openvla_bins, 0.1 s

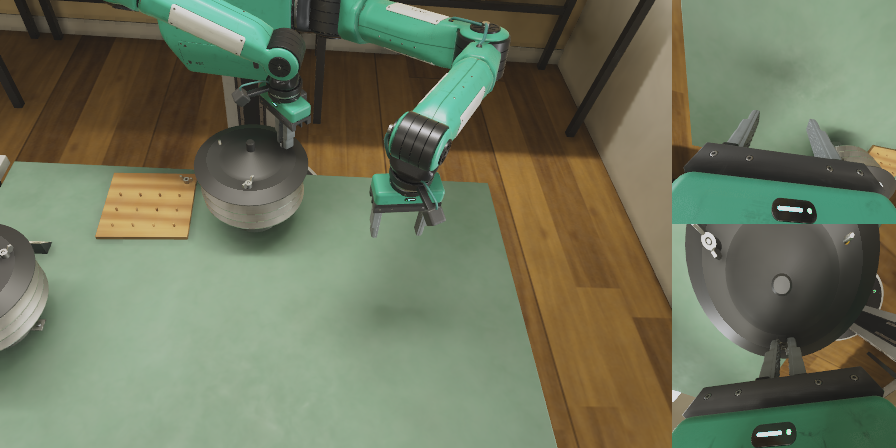R -108 -180 1077, -7 61 79, -65 -63 43, 12. L 108 8 898, -7 62 79, -99 4 -12, 70. Camera 945, 8 -61 -79

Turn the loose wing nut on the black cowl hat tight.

128 128 128 127 142 147 0 128 128 128 128 128 128 163
